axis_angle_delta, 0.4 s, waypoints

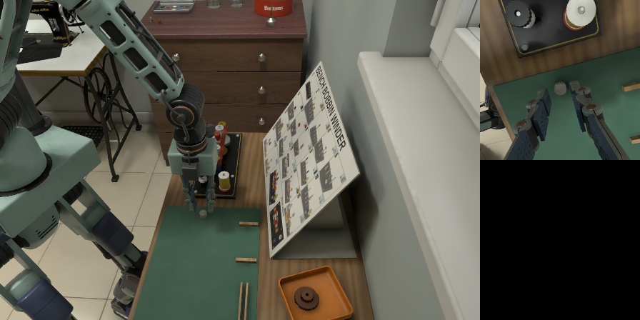R 390 183 850, 0 0 -100, 92 39 0, 29. Base. Camera 766 -279 1512, -37 65 -67, 89 46 -4

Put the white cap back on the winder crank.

position: 0.0 0.0 -2.3; rotation: -0.77 -0.64 0.06 0.1
base: 0.0 0.0 0.0
